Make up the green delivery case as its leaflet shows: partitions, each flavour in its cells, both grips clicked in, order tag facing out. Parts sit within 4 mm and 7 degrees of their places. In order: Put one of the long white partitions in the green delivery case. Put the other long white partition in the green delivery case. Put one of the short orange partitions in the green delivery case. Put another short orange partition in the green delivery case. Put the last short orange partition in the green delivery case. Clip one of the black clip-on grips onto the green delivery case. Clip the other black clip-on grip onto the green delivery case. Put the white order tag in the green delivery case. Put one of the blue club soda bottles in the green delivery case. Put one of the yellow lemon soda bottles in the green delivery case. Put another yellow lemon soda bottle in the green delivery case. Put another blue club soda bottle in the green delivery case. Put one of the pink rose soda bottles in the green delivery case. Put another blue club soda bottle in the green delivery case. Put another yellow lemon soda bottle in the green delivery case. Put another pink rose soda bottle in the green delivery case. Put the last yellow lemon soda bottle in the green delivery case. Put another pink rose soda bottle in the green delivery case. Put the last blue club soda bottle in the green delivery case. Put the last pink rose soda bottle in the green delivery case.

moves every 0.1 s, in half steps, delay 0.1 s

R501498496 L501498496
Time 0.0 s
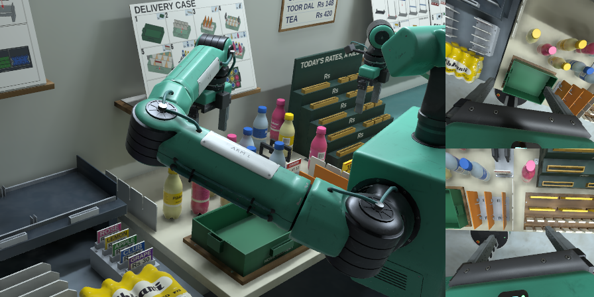C526 R618654654500600501558500581110e701640637 L503653580500600501558499581110e479612490

B499496502
B495484508
R502498500 L502498500 B491470516
B487457522
B485448526
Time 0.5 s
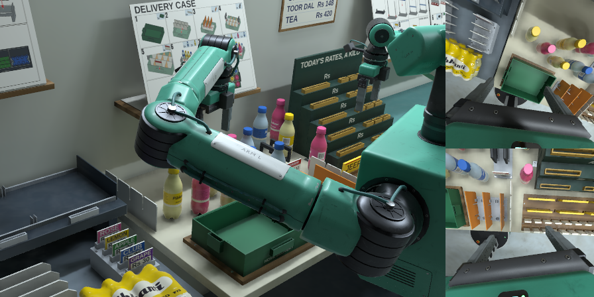C526 R621654661500600501555499584110e704640647 L508653582500600501555499584110e489612492

B484445528
B484447528
B486454524
B490465518
B494480510
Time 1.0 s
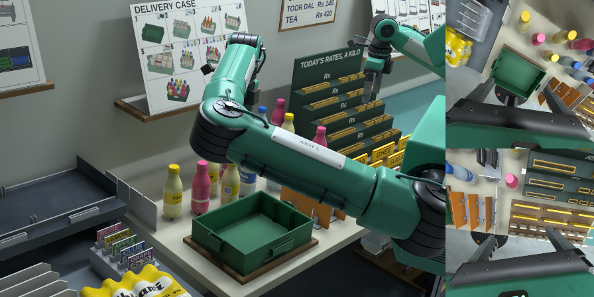C526 R627655679500600500547500589110e710640671 L523653590500600500547500588110e510612496

hold
hold
hold
hold
hold
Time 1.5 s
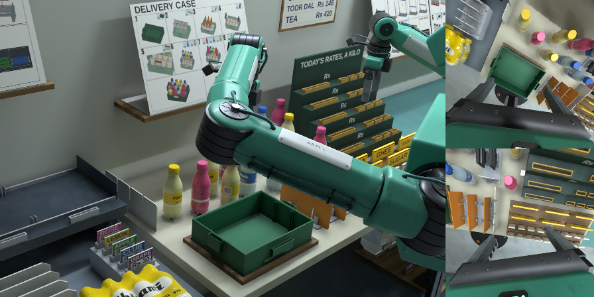C526 R626654678500600501546500589110e711640673 L522653589500600501547499588110e511612497

hold
hold
hold
R491512481500506500460 L488498474
R481530467500512500460 L474498449
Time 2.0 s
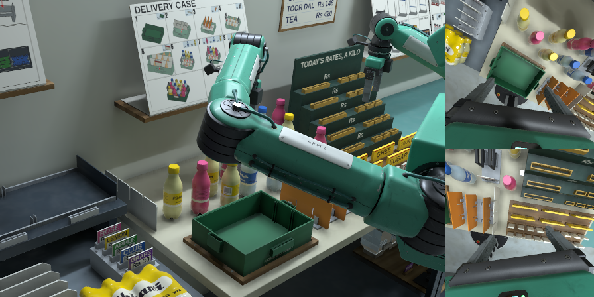C526 R626656678500600500548500588109e711640673 L522653588500600500547500588110e511612495

R468546450500518500460 L458498425
R458558438500522500460 L450498411
R455566428500526500460 L444498401
R455568428500528500500 L444498401
R455566432500526500500 L444498401e500508409
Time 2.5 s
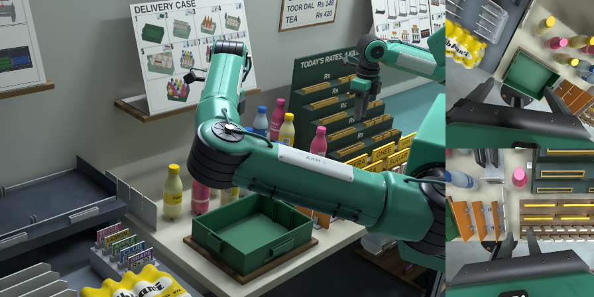C526 R615672662500600501565499576029e705635675 L508653565500600501547499588110e508615473

R460562437498522500500 L444498401e505506412
R473550456498516502500e465470509 L444498401
R486540474e479478505 L446498399
R496520488500502502500 L446498401
L444498401
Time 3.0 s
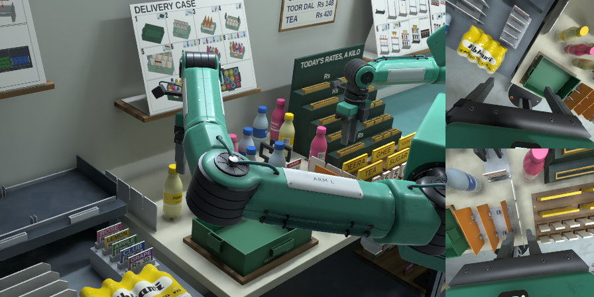C526 R608684652500600500574500568029e698629678 L493653539500600501547499588110e510618449

L444500401
L444498401
L444498401
L445498403e524508444
L447500407e523504452
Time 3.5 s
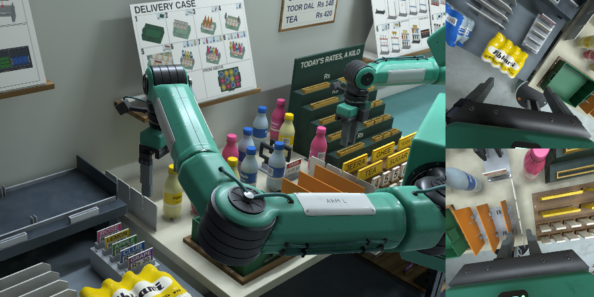C526 R608684652500600500574500568029e698629678 L476653511500600501547499588110e516622431

L452498414
L463498433
L475498453500500500500
L488500476
hold
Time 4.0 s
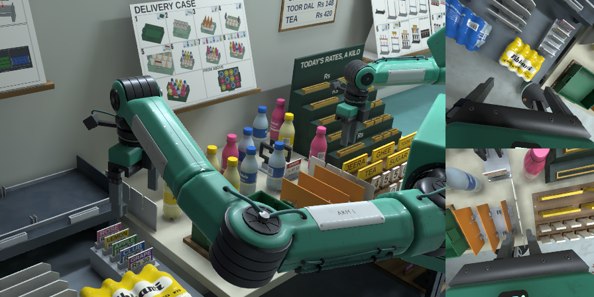C526 R608684652500600500574500568029e698630678 L468653497500600501547499588110e520623424

hold
hold
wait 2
L504496499
hold
hold
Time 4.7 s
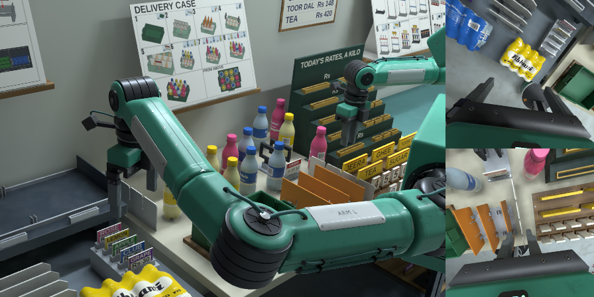C526 R608684652500600500574500568029e698630678 L468653498500600501547499588110e520623424

hold
R500518500
R500540500
R500558500e486492502
R500566500e486490504
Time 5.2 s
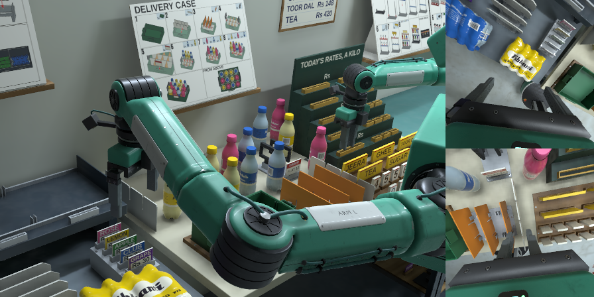C526 R608690652500600500574500568029e697629678 L468653498500600501547499588110e520623424

R500566500502502502500e484486504
R502564500
R502554500
R502546498e479488505
R502540498e477478506
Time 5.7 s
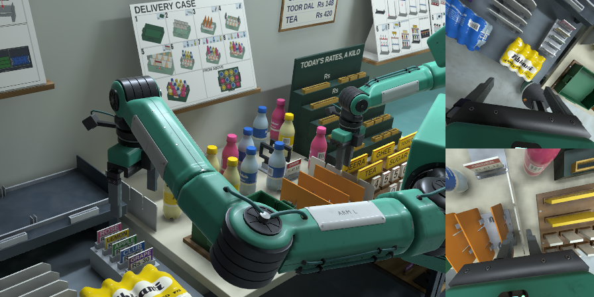C526 R608708653500600501574499567029e693627679 L468653498500600501547499588110e520623424

R502532500500500500472
R502520500
hold
hold
hold
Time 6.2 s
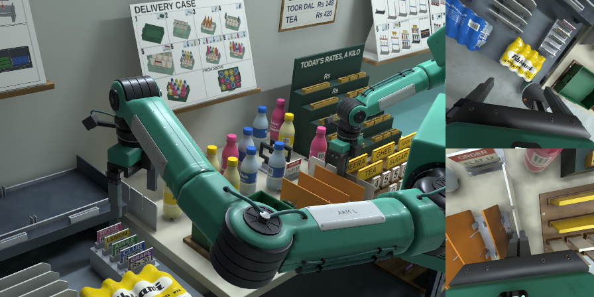C526 R608713653500600501574499567002e690625680 L468653498500600501547499588110e520623424

hold
R502482498
R502460498
R502440498
R502426500
R502412500
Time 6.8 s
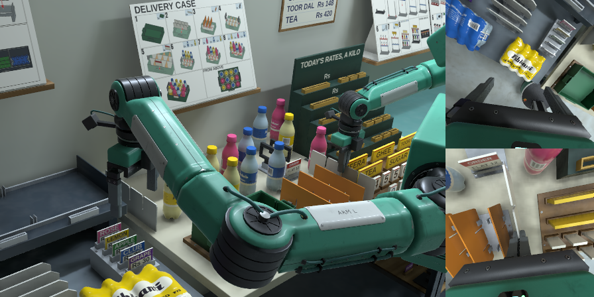C526 R608704653500600501574500567002e695626679 L468653498500600501547499588110e520623424

R502402500
R502404498
R502410498
R500430500e494484499
R500448500
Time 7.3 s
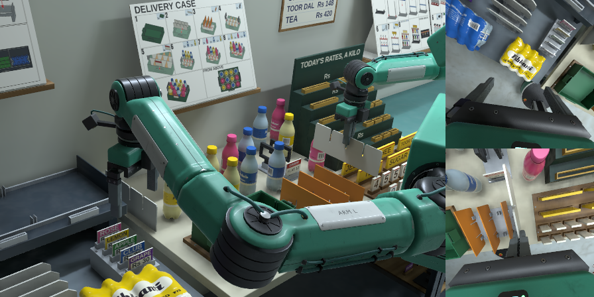C526 R608680652500600501574500567002e698623677 L468653498500600501547499588110e520623424

R502474500
R502490500
hold
hold
R502494498
R501470494500496500500
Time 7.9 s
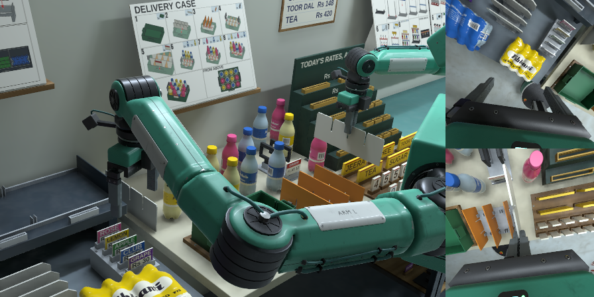C526 R608675652500600501574500567002e698623677 L468653498500600501547499588110e520623424

R500436488500490500500
R501408480498486500500
R506400475498484500500 L502498498
R509418478500486500500
R508454487500492498500
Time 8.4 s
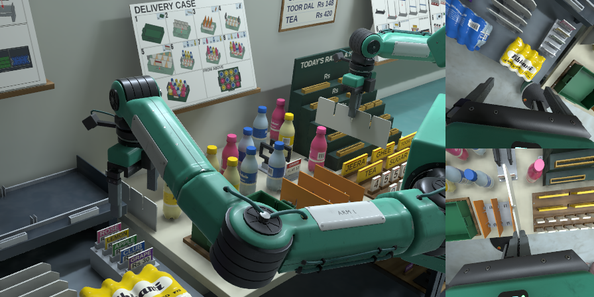C526 R608654648500600500566500575002e696614676 L468653498500600501547499588110e520623424

R503482495
hold
R502500500
hold
hold
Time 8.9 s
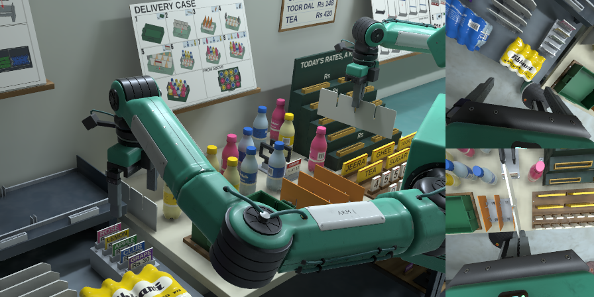C526 R609652647501600500565500576002e696612676 L468653498500600501547499588110e520623424

hold
hold
R504498499e502492498
R506500501e506494497
R507500503500502502500e506498497
R509500505e506500497
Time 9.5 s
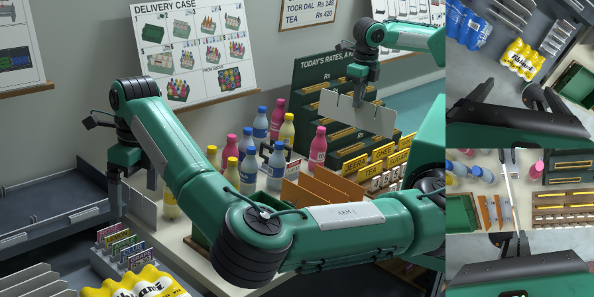C526 R609652648500600500566500575002e697612675 L468653498500600501547499588110e520623424

R509500507500504500500e508498497
R511502506500504500500e510500497
R513502506502504500500e512502496
R515504508502506500500e514502496
R516506510500506500500e513502494
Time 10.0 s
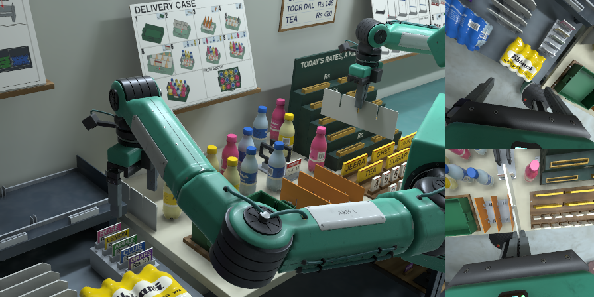C526 R612653650500600500569500572002e701614674 L468653498500600501547499588110e520623424

R516506510500506500500e516506496
R516506510500506500500e515502494
R517508507500506500500e515504494
R517508507500506500500e515506494
R517510507502506500500e513504494
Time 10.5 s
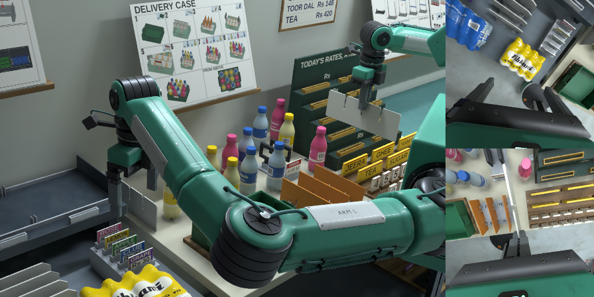C526 R616656653500600500573500568002e706617673 L468653498500600501547499588110e520623424

R517512507502506500500e515504494
R517516505500506500500e517506493
R517520505500506500500e516522498
R515520504e503546506
R510518500500502500500e496558511
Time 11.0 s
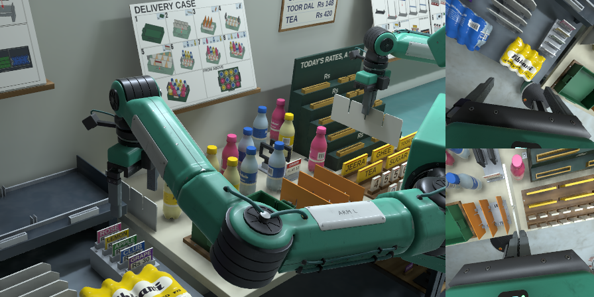C526 R619661654500600500576500565002e709624673 L468653498500600501547499588110e520623424

R508514499e493546509
R506510497e495526505
R505512495e495520505
R503514495e497522507
R501514496e491522507
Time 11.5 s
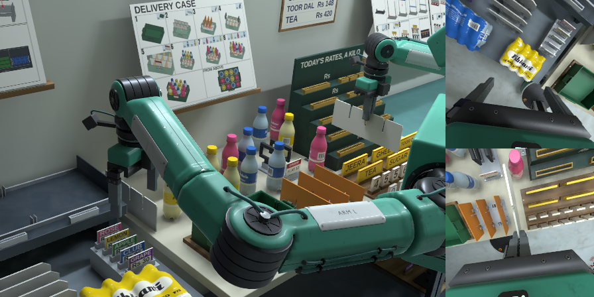C526 R620665654500600500576500564002e709630673 L468653498500600501547499588110e520623424

R501514494e491518507
R499514492e489516508
R497512490500498500500e487516506
R497512490500496500500
R495510491500496500500
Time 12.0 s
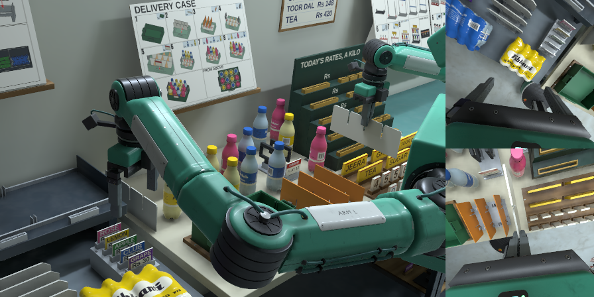C526 R619669652500600500575500566002e707634674 L468653498500600501547499588110e520623424

R495510491500496500500
R495508491
R495508491500496500500e487506506
R495506491e487508506
R497506490500496500500
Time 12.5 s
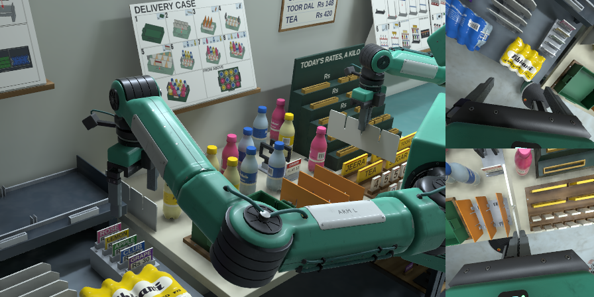C526 R617672650500600500573500568002e704636676 L468653498500600501547499588110e520622424

R497504492500496500500
R495502493
R495502495500498502500
R497502494500496502500e491504505
R499502494e491500505
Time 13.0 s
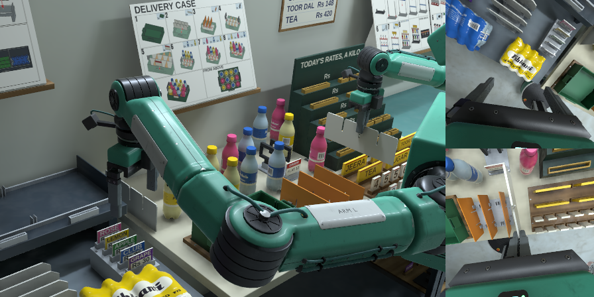C526 R615673648500600500571500570002e702638677 L468653498500600501547499588110e520622424

R499500496500498500500
R499500496
R500500498500498500500
Re492496501
R502498498
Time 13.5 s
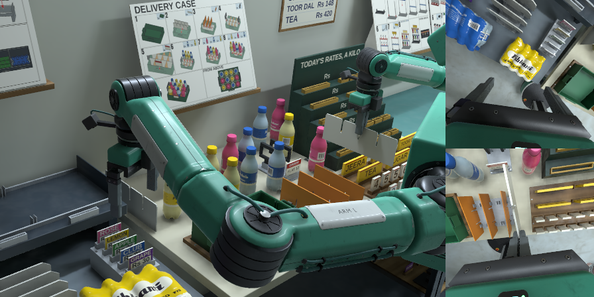C526 R615673648500600500570500571002e701638677 L468653498500600501547499588110e520623424

Re494494501
hold
hold
hold
R488502490500492500500
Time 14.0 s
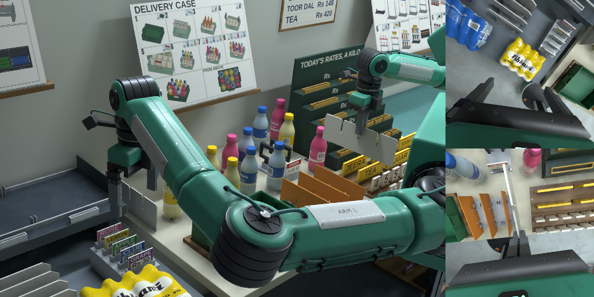C526 R615673648500600500570500571002e701638677 L468653498500600501547499588110e520623424

R470508478500482500500
R450510463500474500500
R438510453500468500500
R429512444500464500500e373546519
R428512442500462502500e382520512
